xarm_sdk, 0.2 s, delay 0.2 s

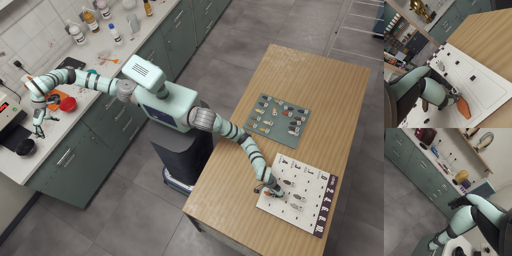R 442 -345 1338, 0 0 -100, 100 0 0, 81, tips 13 -10 103, 18 89 104, 3 90 105. L 140 684 914, 3 -5 -100, 2 -100 5, 8, tips 14 -23 105, 14 -49 106, 6 -38 53. Base. Camera 553 593 2213, -39 -33 -86, -48 87 -12
right.set_servo_cartesian([441.7, -345.3, 1338.3, -179.9, -0.1, 90.0])
right.set_gripper_position(850)
right.move_thumb(12.6, -10.3, 103.3)
right.move_index(17.8, 89.0, 104.3)
right.move_middle(3.4, 89.6, 105.3)
left.set_servo_cartesian([139.8, 684.3, 913.6, 177.3, -1.5, 1.0])
left.set_gripper_position(80)
left.move_thumb(14.2, -23.0, 104.5)
left.move_index(13.7, -48.6, 106.0)
left.move_middle(5.6, -37.9, 52.9)
base.move(0.0, 0.0, 0.0)

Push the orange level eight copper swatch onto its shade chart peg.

right.set_servo_cartesian([441.7, -344.6, 1338.3, -180.0, -0.2, 90.0])
left.set_servo_cartesian([139.3, 684.8, 917.8, 177.4, -1.5, 1.0])
left.set_gripper_position(117)
left.move_thumb(14.2, -20.6, 104.5)
left.move_index(13.9, -51.5, 106.1)
base.move(0.1, 0.0, 0.0)
